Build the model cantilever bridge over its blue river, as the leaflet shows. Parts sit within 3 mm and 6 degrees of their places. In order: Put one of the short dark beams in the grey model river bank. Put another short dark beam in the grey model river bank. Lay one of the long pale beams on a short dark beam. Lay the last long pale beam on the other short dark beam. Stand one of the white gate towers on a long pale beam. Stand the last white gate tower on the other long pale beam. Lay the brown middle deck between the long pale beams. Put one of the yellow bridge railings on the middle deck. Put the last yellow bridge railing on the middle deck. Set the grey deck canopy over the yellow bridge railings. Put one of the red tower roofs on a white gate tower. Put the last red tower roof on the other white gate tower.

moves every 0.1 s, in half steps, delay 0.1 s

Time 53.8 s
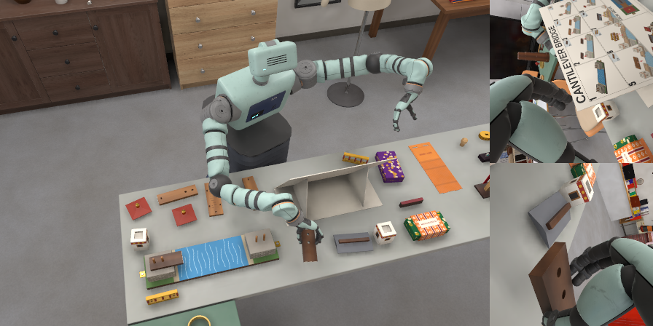C550 R558832432503593463600497501043t513512605i518569605m503567605e476816484 L654776528532585458584494553081t512509604i518413604m504412605e642772617

R481460458493534509500t501513498
R487466462493534509500m500497499
R488474466491532510500t501512498
R492482469491528510500
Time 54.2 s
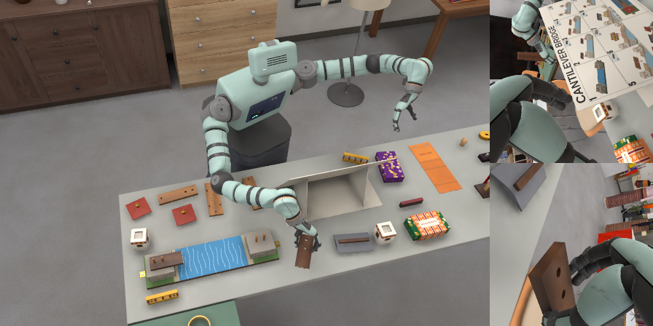C550 R553823421486591460596502472044t513512605i518569605m503567605e481807482 L654776528532585458584494553081t512509604i518413604m504412605e642772617

R494488474490526508500
R496498480490520506500t501514498
R497504486493514503500
R498502494496508502500t501515498i499489499m500496500
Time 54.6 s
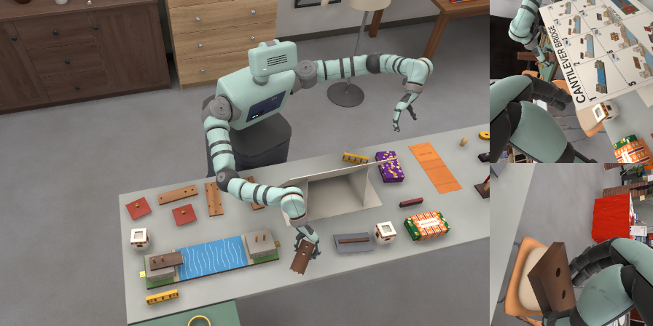C550 R552822416475587458590505457044t513512604i518569605m503567605e484805483 L654776528532585458584494553081t512509604i518413604m504412605e642772617

hold
hold
hold
hold
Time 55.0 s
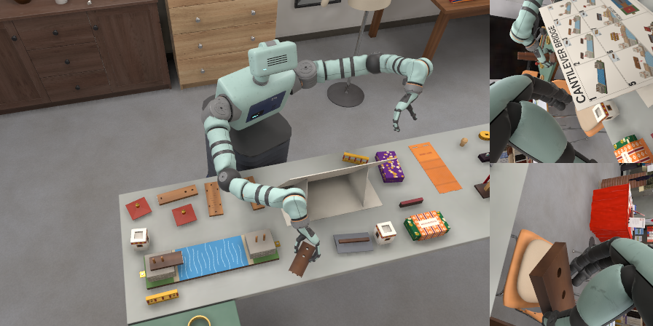C550 R552822415472586457588505453044t513512604i518569605m503567606e485804483 L654776528532585458584494553081t512509604i518413604m504412605e642772617

R497500503t501513498i500490499m501497499
hold
Ri500491499
Rm500497499
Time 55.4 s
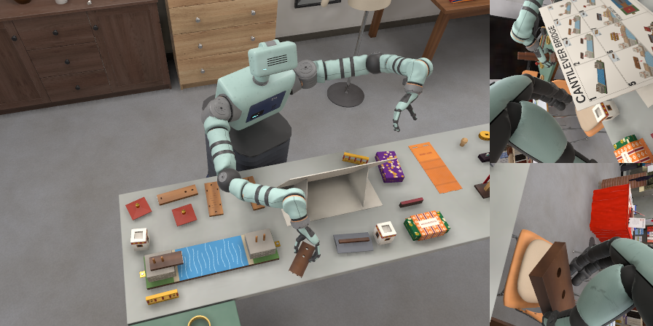C550 R552823415472586457588505453044t513512604i518569605m504567605e485805483 L654776528532585458584494553081t512509604i518413604m504412605e642772617

hold
hold
Ri499489499 B500502497
B502507489
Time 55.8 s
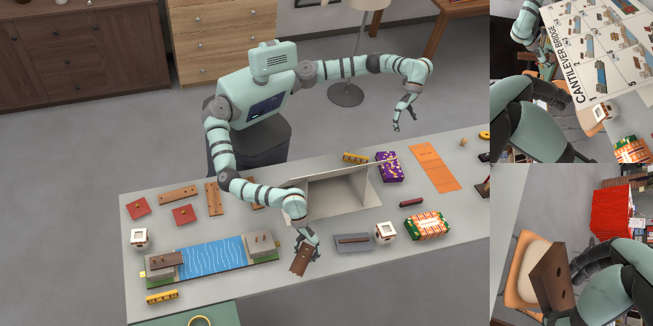C550 R552823415472586457588505453044t513512604i518569605m504567605e485805483 L654776528532585458584494553081t512509604i518413604m504412605e642772617

B504514477
Rt501514498m500496499 B506522464
B509528453
B511534444
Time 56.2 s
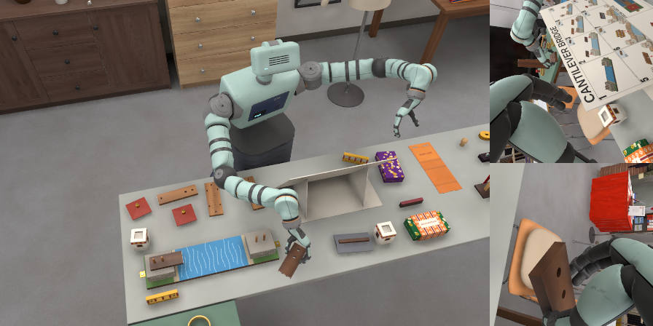C550 R541823414469586460584505446044t513512604i518569605m503567605e482805486 L653776517529585455589494546081t512509604i518413604m504412605e648772609

B512538437
B514542430
R499496503 B515544426
B515545425
